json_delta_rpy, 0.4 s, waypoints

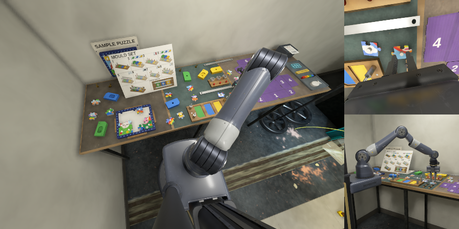R 506 -409 45, -1 0 -100, 29 -96 0, 25. Base. Camera 25 142 733, 46 -7 -89, -15 -99 0

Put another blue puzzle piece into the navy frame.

{"arm": {"position": {"x": -0.2, "y": -0.6, "z": -20.0}}}
